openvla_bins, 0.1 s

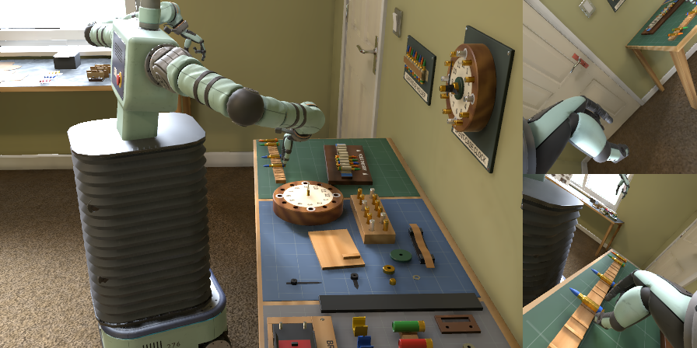R 70 -47 1785, -25 89 39, -8 -42 90, 14, tips 12 21 105, 13 58 106, 5 37 62. L -259 -459 2285, 0 90 43, -100 2 -2, 26, tips 13 -12 104, 13 -66 105, 5 -36 62. Base. Camera 753, -1 -91 -42

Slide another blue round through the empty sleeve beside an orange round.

128 129 128 128 128 128 32 128 131 128 128 125 128 128 128 128 128 128 128 128 128 128 85 128 128 128 128 128 128 128 128 128 128 128 128
